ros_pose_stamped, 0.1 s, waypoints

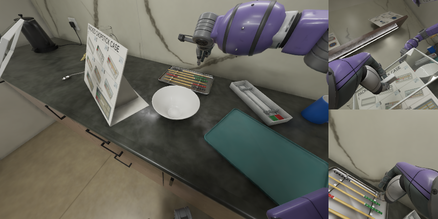R 675 -336 299, 20 -15 -97, 72 -64 25, 12, tips 15 33 125, 24 60 126, 6 61 126, -10 40 66. L 538 280 482, 24 -60 -76, -27 71 -65, 7, tips 16 -33 124, 22 -55 125, 5 -55 125, -12 -54 121. Base. Head -14 49. Camera 179 -19 557, 64 -16 -75, -25 -97 0
right_pose: {position: {x: 0.6745, y: -0.3356, z: 0.2993}, orientation: {x: 0.904, y: 0.408, z: 0.060, w: 0.113}}
right_gripper: {position: 0.0123}
right_thumb: {thumb_x: 0.0151, thumb_y: 0.0331, thumb_z: 0.1246}
right_index: {index_x: 0.0237, index_y: 0.0600, index_z: 0.1258}
right_middle: {middle_x: 0.0065, middle_y: 0.0607, middle_z: 0.1255}
right_ring: {ring_x: -0.0099, ring_y: 0.0402, ring_z: 0.0658}
left_pose: {position: {x: 0.5378, y: 0.2803, z: 0.4820}, orientation: {x: -0.172, y: 0.922, z: -0.340, w: 0.064}}
left_gripper: {position: 0.0071}
left_thumb: {thumb_x: 0.0159, thumb_y: -0.0327, thumb_z: 0.1245}
left_index: {index_x: 0.0216, index_y: -0.0550, index_z: 0.1247}
left_middle: {middle_x: 0.0047, middle_y: -0.0547, middle_z: 0.1246}
left_ring: {ring_x: -0.0124, ring_y: -0.0537, ring_z: 0.1208}
base: {forward: 0.0000, left: 0.0000, turn_left: 0.000}
head: {pan: -0.251, tilt: 0.851}

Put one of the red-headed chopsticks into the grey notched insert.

right_pose: {position: {x: 0.6905, y: -0.2922, z: 0.2482}, orientation: {x: 0.905, y: 0.414, z: 0.046, w: 0.084}}
right_gripper: {position: 0.0121}
right_index: {index_x: 0.0236, index_y: 0.0591, index_z: 0.1250}
right_middle: {middle_x: 0.0065, middle_y: 0.0598, middle_z: 0.1251}
left_pose: {position: {x: 0.5381, y: 0.2806, z: 0.4820}, orientation: {x: -0.170, y: 0.922, z: -0.341, w: 0.065}}
left_gripper: {position: 0.0000}
left_thumb: {thumb_x: 0.0162, thumb_y: -0.0486, thumb_z: 0.1194}
left_index: {index_x: 0.0207, index_y: -0.0457, index_z: 0.1208}
left_middle: {middle_x: 0.0048, middle_y: -0.0508, middle_z: 0.1228}
left_ring: {ring_x: -0.0124, ring_y: -0.0525, ring_z: 0.1203}
base: {forward: 0.0003, left: 0.0003, turn_left: 0.000}
head: {pan: -0.238, tilt: 0.851}
